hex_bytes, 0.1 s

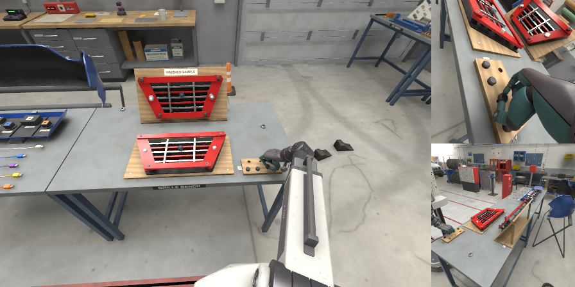R 264 786 574, 0 100 0, -68 0 73, 2, tips 18 31 104, 19 64 104, 7 32 76, -8 29 69, -16 30 60. Base. Head -3 47. Camera 803, 0 73 68, 100 0 0

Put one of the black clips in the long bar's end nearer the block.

81D9197788017FF895FFF7F88127FA7F87F27FC8007FC7EA8008008007FF8047F1800800800800800
